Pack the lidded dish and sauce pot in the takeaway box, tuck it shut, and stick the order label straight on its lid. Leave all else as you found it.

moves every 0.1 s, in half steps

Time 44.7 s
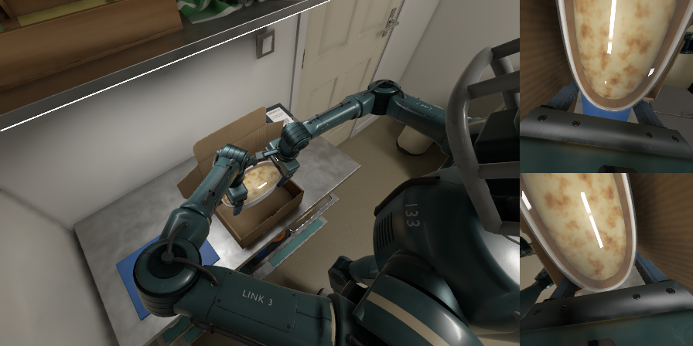C554 R508668371473595514446473580091e588613399 L473666343482598504550512415090e468590271

R486498489 L497500495 B499498496
R493496493
hold
hold
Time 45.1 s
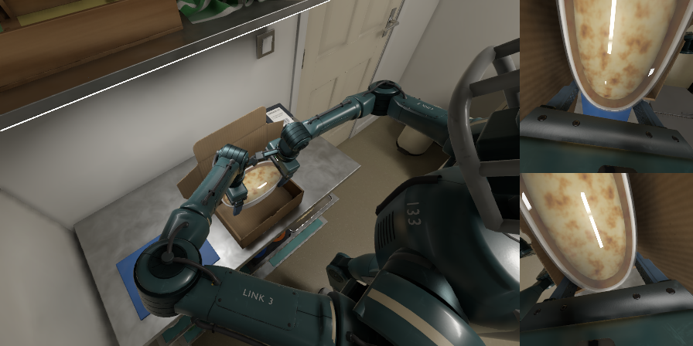C554 R508668370473595514446473580091e589613399 L473666343482598504550512414090e468591271

hold
hold
R495502495 L506504503
R494510497 L505514505
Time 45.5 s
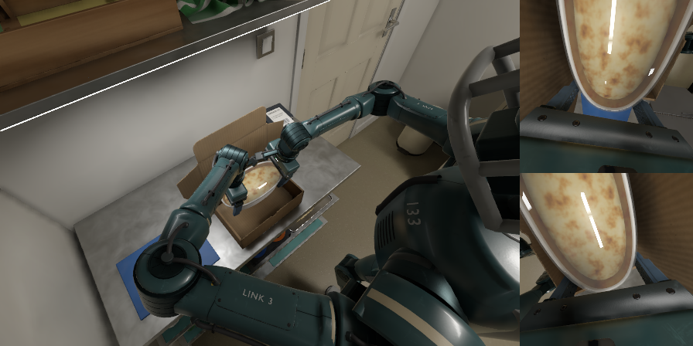C554 R508668370473595514446473580091e589613399 L473666343482598504550512414090e468591271

R496534499 L505536507
R493556503 L502558511
R491578504 L500580512
R491586504 L499588514
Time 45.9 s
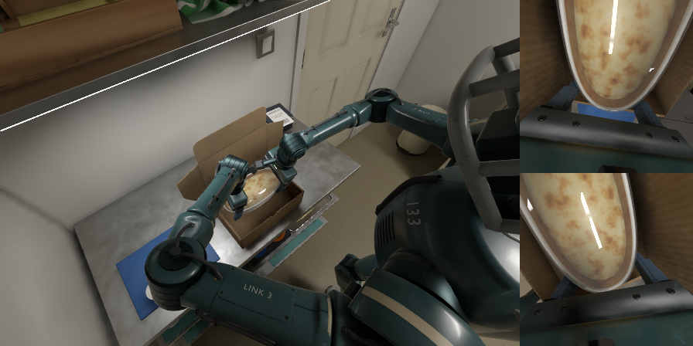C554 R507682372473595514446473580091e589619398 L472680344482598503550512414090e468597273

R494574501 L502576511e508538522
R494554499 L503556507e507524518
R494532497 L503534505
R495518495500500502513 L506520503500502500512
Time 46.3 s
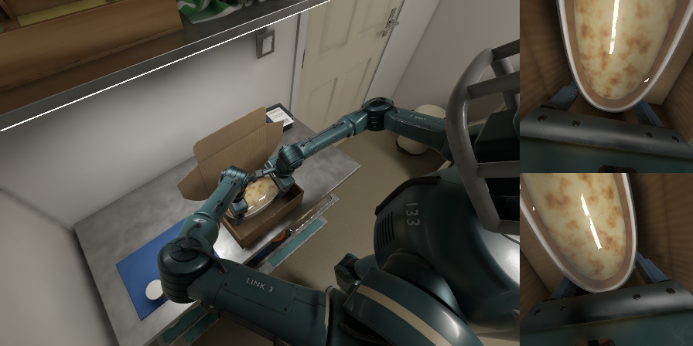C554 R507693373473595514446473580091e589625395 L472691345482598504550512414091e469603277

hold
L502502500500500500500
hold
hold
hold
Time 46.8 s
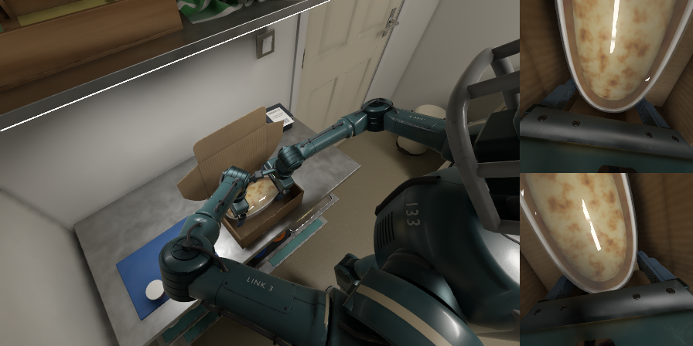C554 R506693372472595514447473580104e589626395 L472691345482598504549512414102e470604277

R504494501 L500492500
R508486501e505486507 L500480498
R516464503 L503454494
R524440502 L507428487500496500500
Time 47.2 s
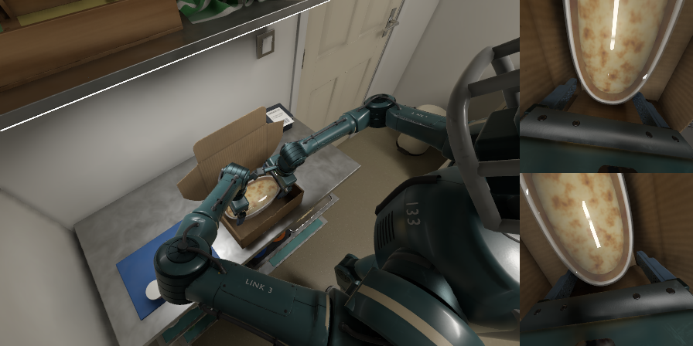C554 R508689372472595514447472580104e590623397 L473687345482598504550512414102e469601276

R531414500498500502500 L505406472498484498500
R531400500494502501477 L494404454496468497492
R538396505490502500500 L464428430497448495500e488458437
R544402512486502501460 L435462411495430495475
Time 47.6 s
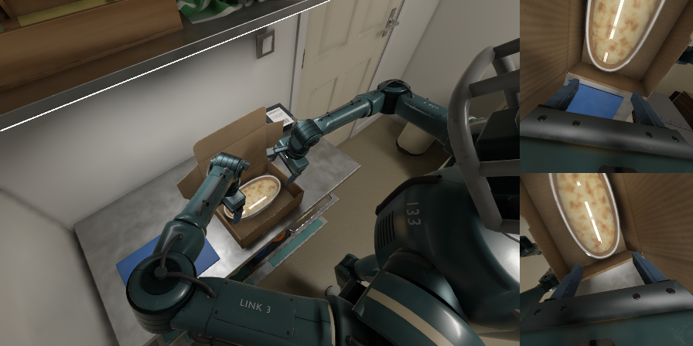C554 R516667373471595509448476582085e597615402 L468667333484599498572510432090e467592266

R559420531484504501460 L417490401495424493500
R572436550484504501460e596466528 L411502400495422493500
R578446563483504503460 L409512399493422495500
R572452571483504503468 L409518399493422495500e499512441
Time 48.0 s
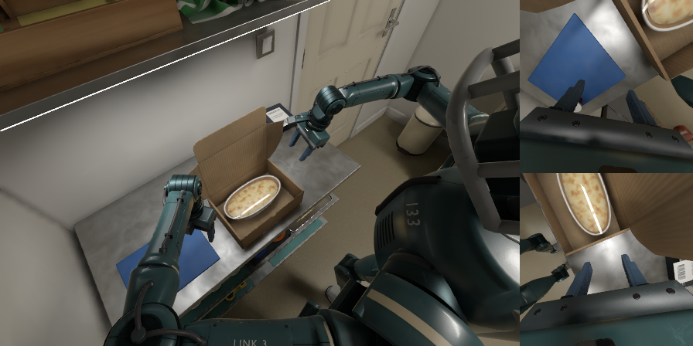C554 R529655382469595500450484585054e616608408 L452668315492599488597505475076e465593250

R552454579484504501500 L412528404495424493500e501514453
R528452587486504501500 L414538404495422493500e503514460
R494454586486502501500 L419548410495424495500
R464454581486502501500 L426548417495430495500
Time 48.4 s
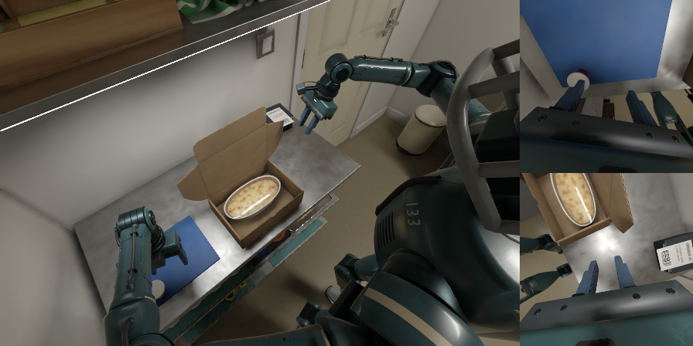C554 R534644401468594489453494588031e627605408 L433676293506598484593500536076e465596241

R451464564487504502500 L440550428495440495500
R453476546491504502500 L455546445496452497500
R469488527496502501500 L475530471498470500500
R483492515 L486516485498484500500
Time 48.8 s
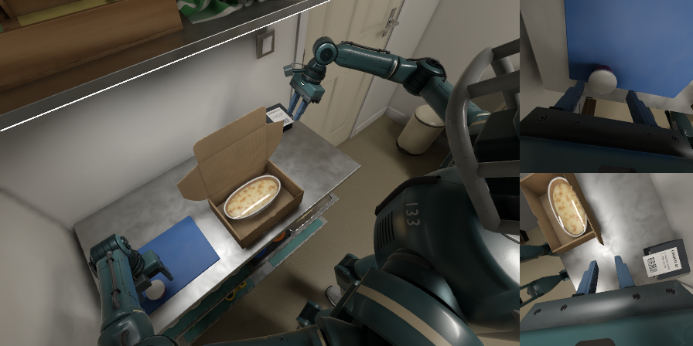C554 R526639410467593483454500589031e618603408 L425684282514598485578499563076e465602241

R493496505
R498500500500500500500
hold
hold
R500500500 L498500498
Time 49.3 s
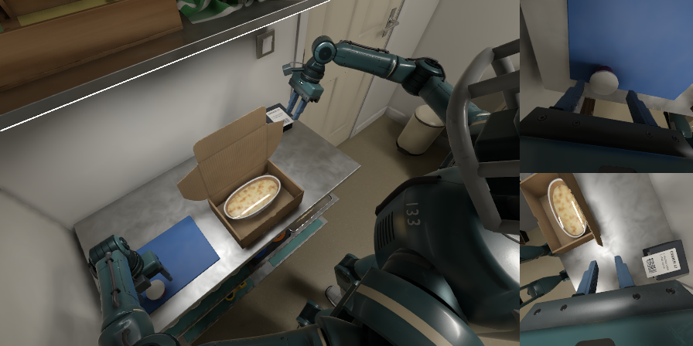C554 R525639410467593483454500589031e616603408 L424685282514598484577499564076e465602241

hold
L496510497
L496522497
L498534500
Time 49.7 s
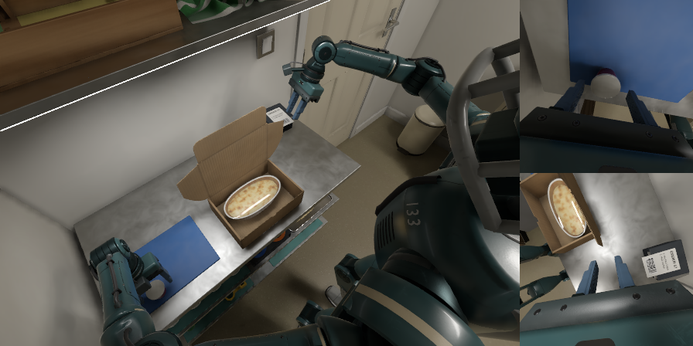C554 R525639410467593483454500589031e616603408 L424687281514598484577500564076e465604242

L500538500500500500497
L500532502
L500520500502500500497
hold
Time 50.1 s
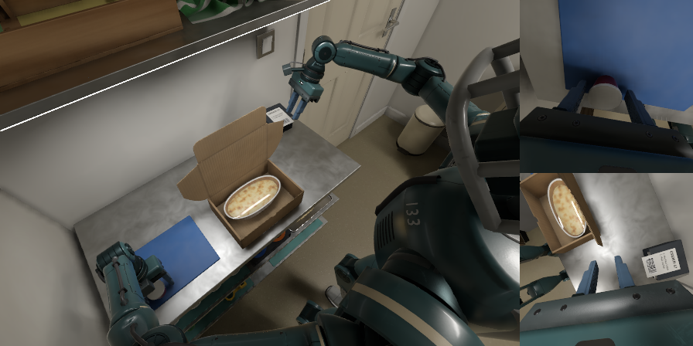C554 R525639410467593483454500589031e616603408 L424694281514598485577499564070e465607244

L500502500500500500497
hold
L500500500500500500497
hold
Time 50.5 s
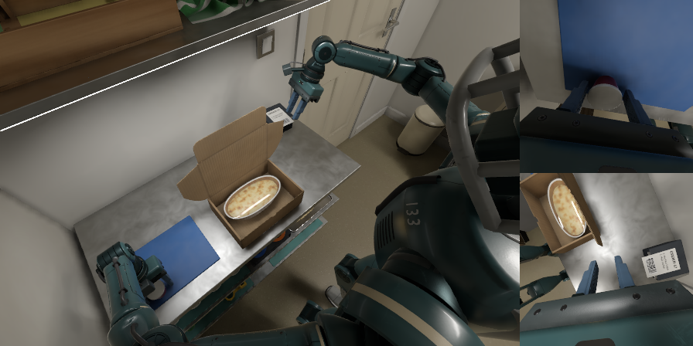C554 R525639410467593483454500589031e616603408 L424694281514598485577499564064e465607244

R500500500 L500500500500500500497
hold
L500500500500500500497
hold
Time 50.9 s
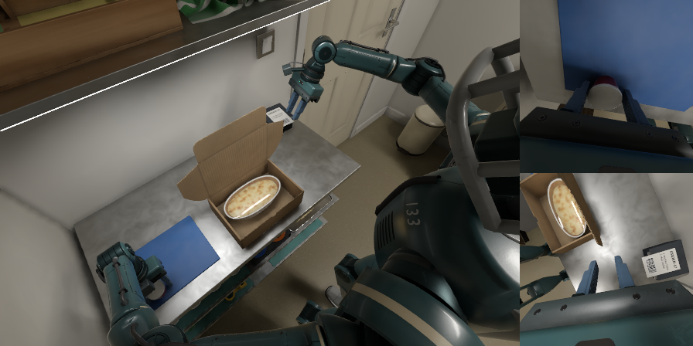C554 R525639410467593483454500589031e616603408 L424694281514598485577499564058e465607244

L500500500500500500497
hold
L500500500500500500497
hold
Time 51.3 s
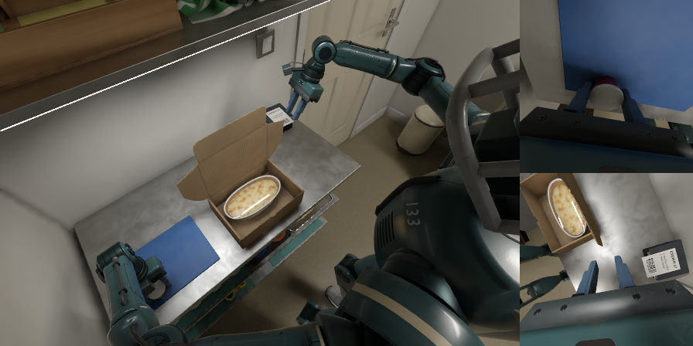C554 R525639410467593483454500589031e616603408 L424694281514598485577499564051e465607244

L500500500500500500497
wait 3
L500500500500500500497
hold
hold
L500494500
L502482500e499484496
L507452505e498468487
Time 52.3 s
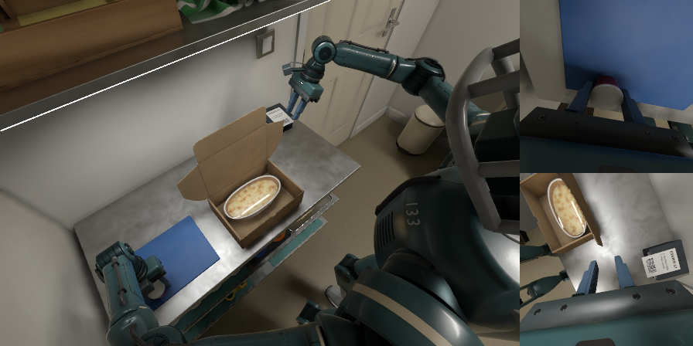C554 R525639410467593483454500589031e616603408 L424692281514598484577499564050e465606243

L520426514
L543408531
L564408547
L588426563
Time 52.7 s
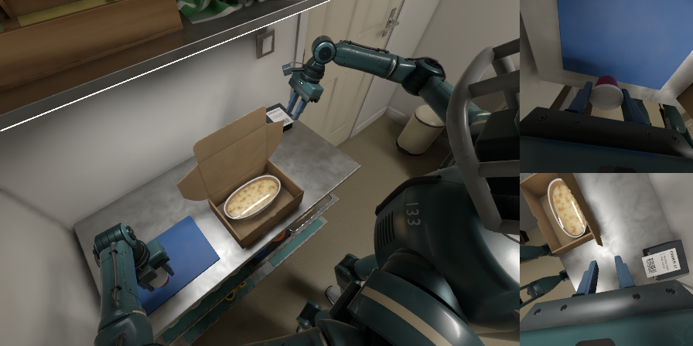C554 R525639410467593483454500589031e616603408 L432675288513598485577499564050e466597238

L602454572e500472510
L611474582
L612488584
L614498585
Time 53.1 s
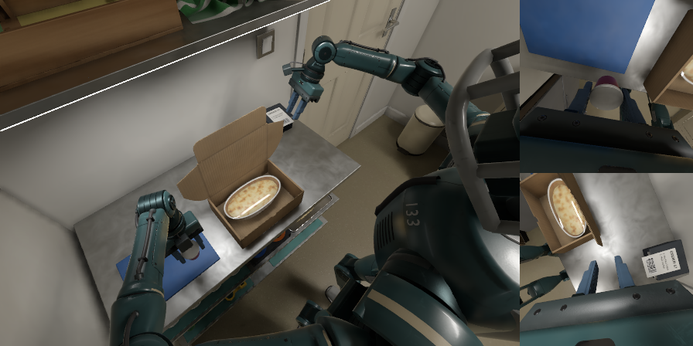C554 R525639410467593483454500589031e616603408 L454668304513598485577500564050e465593243

L615502583e497496571
L613502582e500494575
L609504580500500500500e505494582
L593506566
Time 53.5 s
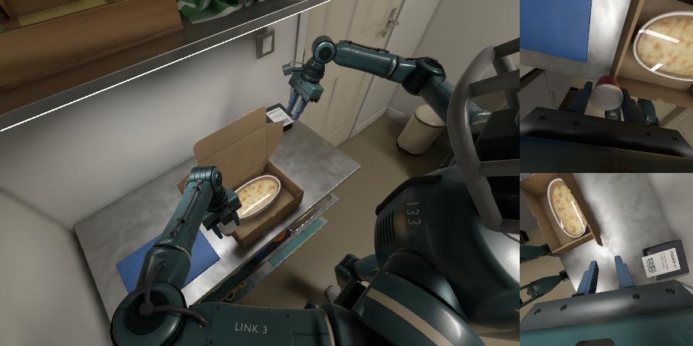C554 R525639410467593483454500589031e616603408 L477668321513598484577500564050e465592258

L572504552
L543502531
L521500516
L507500505
